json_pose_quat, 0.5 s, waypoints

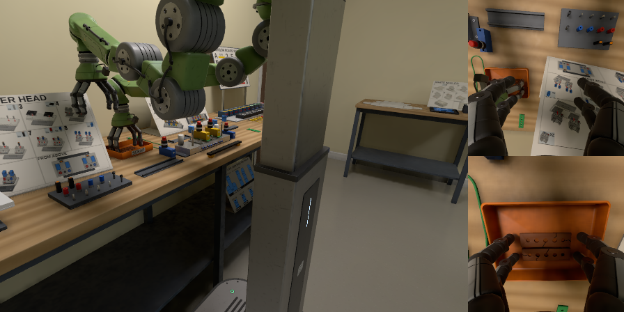R 634 0 23, -7 0 -100, -5 100 0, 99, tips 18 -58 147, 18 57 147, -18 55 147, -18 -55 147. L 560 154 216, -7 0 -100, -4 100 0, 100, tips 18 58 146, 18 -58 147, -18 -58 147, -18 58 146. Base. Camera -348 685 397, 50 -80 -34, -84 -55 4
{"right": {"position": [0.634, 0.000, 0.023], "rotation": [0.035, 0.026, -0.999, 0.001], "gripper": 0.099, "thumb": [0.018, -0.058, 0.147], "index": [0.018, 0.057, 0.147], "middle": [-0.018, 0.055, 0.147], "ring": [-0.018, -0.055, 0.147]}, "left": {"position": [0.560, 0.154, 0.216], "rotation": [0.035, 0.021, -0.999, 0.001], "gripper": 0.100, "thumb": [0.018, 0.058, 0.146], "index": [0.018, -0.058, 0.147], "middle": [-0.018, -0.058, 0.147], "ring": [-0.018, 0.058, 0.146]}, "base": [0.000, 0.000, 0.000]}

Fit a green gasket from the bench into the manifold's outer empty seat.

{"right": {"position": [0.633, -0.001, 0.023], "rotation": [0.034, 0.026, -0.999, 0.001], "gripper": 0.100, "index": [0.018, 0.058, 0.147], "middle": [-0.018, 0.058, 0.147], "ring": [-0.018, -0.057, 0.147]}, "left": {"rotation": [0.035, 0.021, -0.999, 0.000]}}
